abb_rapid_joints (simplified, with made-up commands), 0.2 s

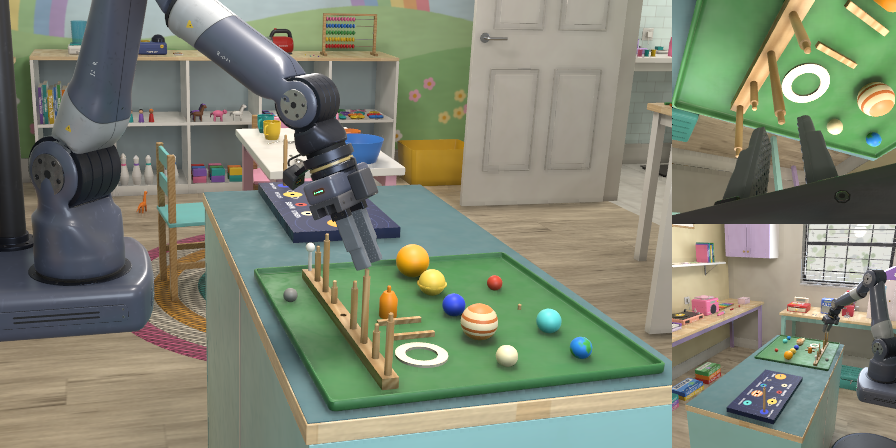R joints 42 28 92 0 35 0, 443 -349 147, 32 -29 -90, 68 74 0, 26. Torso joints 447. Base. Camera 104 -1400 523, 26 92 -29, 97 -26 3
MoveAbsJ [42.4,27.6,91.6,0.0,35.0,0.2], v10, fine, tool0;
g_MoveTo 25.6;
Set_torso [447.3];
Set_base [0.0,0.0,0.0];

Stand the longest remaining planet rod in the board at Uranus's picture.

MoveAbsJ [42.4,29.8,93.0,0.0,31.4,0.2], v150, fine, tool0;
Set_base [0.0,0.1,0.0];
